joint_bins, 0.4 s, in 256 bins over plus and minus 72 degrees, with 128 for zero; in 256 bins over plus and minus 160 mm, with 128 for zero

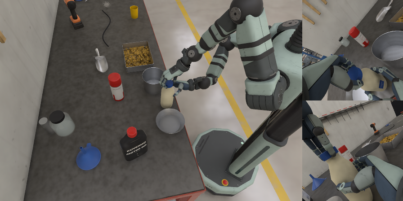R joints 61 6 58 90 -54 37 -38, 452 190 98, 18 98 -10, 98 -18 1, 59, tips 19 2 104, 20 74 105, 3 74 105, -11 73 102. L joints 148 -10 21 125 39 -6 63, 456 200 177, 2 1 -100, -64 -77 -2, 36, tips 11 -15 105, 17 -62 105, 3 -64 105, -10 -57 102. Torso joints 786. Camera 161 775 910, 34 -48 -81, -83 -56 -1

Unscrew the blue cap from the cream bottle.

128 128 128 128 128 128 128 138 129 128 128 128 128 128 128 128 128 128 128 128 128 128 128 128 128 128 128 122 126 139 130 128 121 130 127 121 129 128 126 128 128
